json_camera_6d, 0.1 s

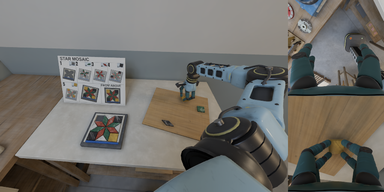R 277 7 771, 0 72 70, -18 -69 70, 23, tips 18 -19 130, 19 20 130, -19 20 130, -19 -19 130. L -531 296 102, 0 72 69, 77 -44 46, 112, tips 19 66 131, 19 -66 131, -19 -66 131, -19 66 131. Base. Head -40 44. Camera 1442, 0 -72 -70
{"right": {"position": [0.277, 0.007, 0.771], "rotation": [-0.983, 0.129, -0.131, -0.184, -0.687, 0.703], "gripper": 0.023, "thumb": [0.018, -0.019, 0.130], "index": [0.019, 0.020, 0.130], "middle": [-0.019, 0.020, 0.130], "ring": [-0.019, -0.019, 0.130]}, "left": {"position": [-0.531, 0.296, 0.102], "rotation": [-0.639, -0.534, 0.554, 0.770, -0.444, 0.459], "gripper": 0.112, "thumb": [0.019, 0.066, 0.131], "index": [0.019, -0.066, 0.131], "middle": [-0.019, -0.066, 0.131], "ring": [-0.019, 0.066, 0.131]}, "base": [0.000, 0.000, 0.000], "head": [-0.693, 0.769]}

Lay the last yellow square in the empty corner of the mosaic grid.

{"right": {"position": [0.255, -0.006, 0.743], "rotation": [-0.986, 0.117, -0.118, -0.166, -0.688, 0.707], "gripper": 0.008, "thumb": [0.018, -0.006, 0.125], "index": [0.019, -0.002, 0.121], "middle": [-0.019, -0.003, 0.121], "ring": [-0.019, 0.003, 0.121]}, "left": {"position": [-0.531, 0.296, 0.102], "rotation": [-0.639, -0.535, 0.553, 0.770, -0.445, 0.458], "gripper": 0.112, "thumb": [0.019, 0.066, 0.131], "index": [0.019, -0.066, 0.131], "middle": [-0.019, -0.066, 0.131], "ring": [-0.019, 0.066, 0.131]}, "base": [0.000, 0.000, 0.000], "head": [-0.693, 0.769]}
